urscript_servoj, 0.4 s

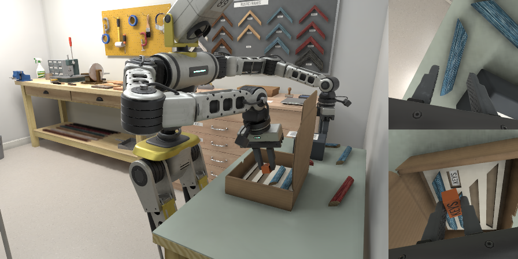R joints 79 47 -86 118 79 -71 -26, 409 -103 97, 15 29 -95, -98 -9 -18, 23. L joints 89 66 -103 82 91 -77 -142, 466 425 61, 0 0 -100, 36 -93 0, 44. Torso joints 447. Base. Camera 647 -805 417, -55 79 -29, 82 57 -1
servoj([1.3733, 0.8271, -1.5033, 2.0540, 1.3761, -1.2336, -0.4577]) # right
rq_move(202) # right
servoj([1.5603, 1.1453, -1.7920, 1.4378, 1.5919, -1.3399, -2.4856]) # left
rq_move(153) # left
set_torso([0.447])
set_base([0.000, 0.000, 0.0000])

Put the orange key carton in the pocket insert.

servoj([1.3634, 0.8241, -1.5076, 2.0536, 1.3584, -1.2216, -0.4572]) # right
rq_move(205) # right
set_base([0.000, 0.000, -0.0003])
